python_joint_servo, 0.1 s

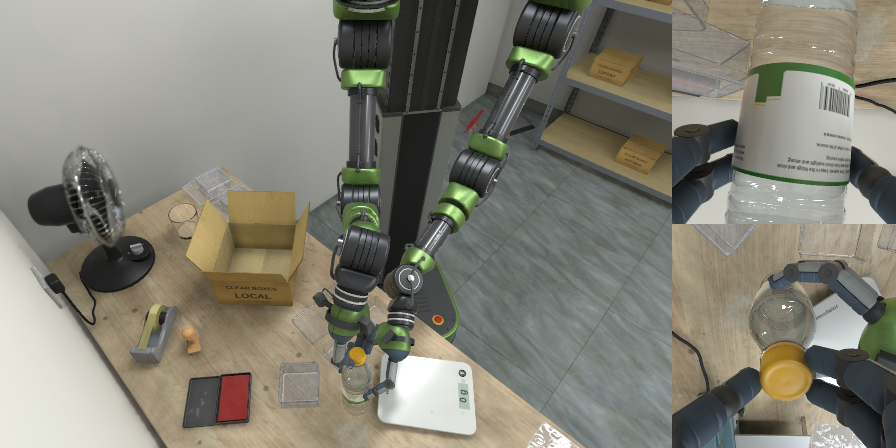R joints 11 27 100 -15 -88 -146, 654 -338 1084, 13 13 -98, -70 72 0, 25, tips 0 -22 145, 12 21 147, -12 20 146. L joints -46 37 42 -66 -30 -35, 654 -335 964, 44 -76 -47, 87 50 0, 56, tips 0 41 145, 12 -33 147, -12 -32 147. Torso joints 705. Camera 1039 -433 1867, -68 10 -72, 15 99 -1
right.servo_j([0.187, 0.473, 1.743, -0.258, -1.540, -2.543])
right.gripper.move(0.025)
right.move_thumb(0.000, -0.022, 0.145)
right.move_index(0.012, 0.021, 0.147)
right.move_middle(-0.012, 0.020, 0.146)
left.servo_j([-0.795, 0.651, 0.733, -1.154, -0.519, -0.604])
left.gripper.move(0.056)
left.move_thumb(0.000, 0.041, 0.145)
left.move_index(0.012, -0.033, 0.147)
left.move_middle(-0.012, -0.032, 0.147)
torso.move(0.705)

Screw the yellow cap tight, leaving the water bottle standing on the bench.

right.servo_j([0.123, 0.497, 1.702, -0.542, -1.676, -2.184])
right.gripper.move(0.008)
right.move_thumb(0.000, 0.007, 0.131)
right.move_index(0.012, -0.002, 0.137)
right.move_middle(-0.012, -0.003, 0.137)
left.servo_j([-0.795, 0.650, 0.737, -1.150, -0.520, -0.608])
left.gripper.move(0.042)
left.move_thumb(0.000, 0.023, 0.142)
left.move_index(0.012, -0.019, 0.143)
left.move_middle(-0.012, -0.016, 0.143)
